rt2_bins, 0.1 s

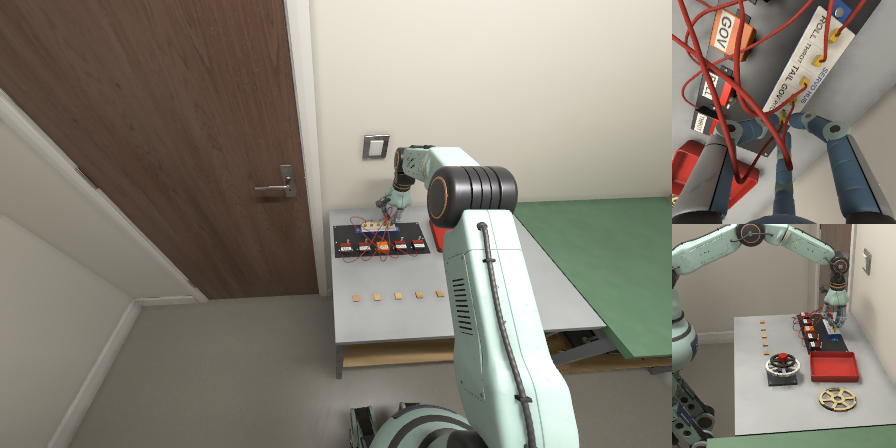R 638 -50 68, 0 0 -100, 100 -1 0, 15, tips 0 -15 146, 13 8 147, -14 8 146. Base. Camera 51 205 688, 67 -4 -74, -6 -100 0

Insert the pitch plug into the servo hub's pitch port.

0 128 128 128 128 128 128 239 128 131 128 124 126 128 131 126 128 128 128 128
